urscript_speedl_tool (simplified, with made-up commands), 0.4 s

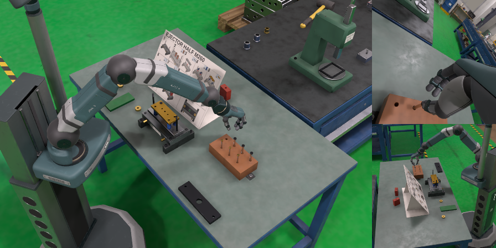R 185 1256 1181, -1 100 0, 97 1 23, 17, tips 15 31 124, 24 62 125, 6 63 125. Base. Camera 1411, 0 72 69, 100 1 0

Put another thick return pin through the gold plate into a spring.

speedl(in_tool([-0.027, 0.016, 0.048, 0.01, 0.00, 0.05]), a=5)
rq_move(211)
set_thumb([0.000, 0.000, 0.000])
set_index([0.000, 0.000, 0.000])
set_middle([0.000, 0.000, 0.000])
set_base([0.000, 0.000, 0.000])
